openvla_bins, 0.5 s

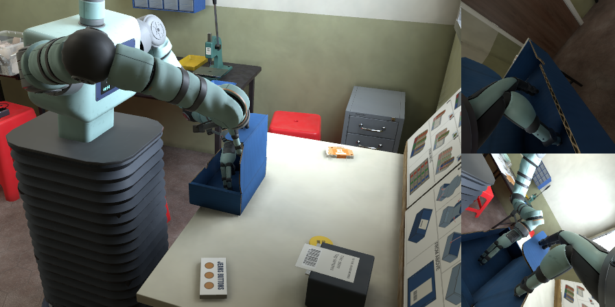R 26 -37 1097, 20 72 67, 10 -69 71, 81, tips 13 -9 104, 17 89 104, 3 91 105. L 0 79 1277, 14 90 42, 16 -43 89, 81, tips 13 12 102, 16 -84 105, 3 -90 106. Base. Camera 1462, 2 -88 -47

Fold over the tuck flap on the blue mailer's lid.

129 132 131 101 131 132 255 128 128 128 129 127 128 129 128 128 128 128 128 128 128 128 225 128 127 129 129 129 128 128 128 128 128 128 128
